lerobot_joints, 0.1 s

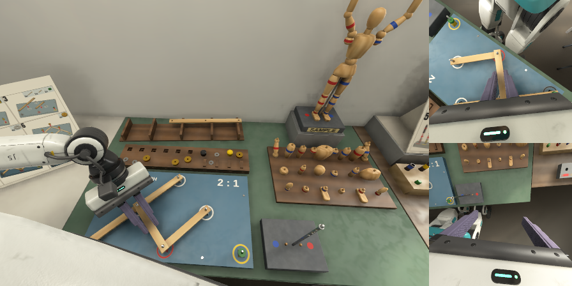R joints 101 85 -70 132 -67 112 -128, 280 -342 300, 0 0 -100, 0 -100 0, 128. L joints 42 80 -69 132 -90 69 -76, 234 230 58, -22 -35 -91, -84 54 0, 19. Torso joints 340. Base. Head 16 50. Camera 144 21 565, 62 18 -76, 28 -96 0
{"right_j1.pos": 100.9, "right_j2.pos": 84.6, "right_j3.pos": -69.8, "right_j4.pos": 132.0, "right_j5.pos": -67.3, "right_j6.pos": 111.8, "right_j7.pos": -128.0, "right_grip.pos": 100, "left_j1.pos": 41.8, "left_j2.pos": 79.5, "left_j3.pos": -68.9, "left_j4.pos": 132.1, "left_j5.pos": -90.0, "left_j6.pos": 68.7, "left_j7.pos": -75.9, "left_grip.pos": 15, "t1.pos": 339.9, "forward.pos": 0.0, "left.pos": 0.0, "turn_left.pos": 0.0, "pan.pos": 16.1, "tilt.pos": 49.8}

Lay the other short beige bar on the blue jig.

{"right_j1.pos": 100.9, "right_j2.pos": 84.6, "right_j3.pos": -69.8, "right_j4.pos": 132.0, "right_j5.pos": -67.3, "right_j6.pos": 111.8, "right_j7.pos": -128.0, "right_grip.pos": 100, "left_j1.pos": 41.6, "left_j2.pos": 79.4, "left_j3.pos": -69.0, "left_j4.pos": 131.9, "left_j5.pos": -90.3, "left_j6.pos": 68.4, "left_j7.pos": -76.0, "left_grip.pos": 30, "t1.pos": 339.9, "forward.pos": -0.1, "left.pos": 0.0, "turn_left.pos": 0.0, "pan.pos": 16.1, "tilt.pos": 49.7}
